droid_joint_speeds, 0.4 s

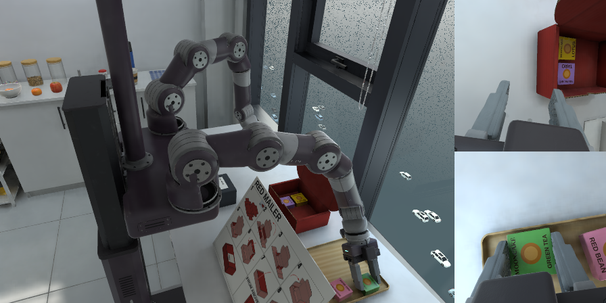R joints 5 88 3 62 118 -41 -41, 535 -361 27, 2 -59 -81, -100 0 -2, 51. L joints 18 44 32 97 -80 -31 60, 463 197 134, 34 -43 -84, -15 -90 40, 50. Torso joints 791. Base. Camera -59 -753 838, 29 80 -53, 94 -33 1

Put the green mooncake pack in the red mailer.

[-0.08, -0.63, 0.23, 0.61, -0.42, 0.17, 0.24, 0.58, 0.00, 0.00, 0.00, 0.00, 0.00, 0.00, 0.00, 0.47, 0.000, 0.000, 0.000, 0.000]
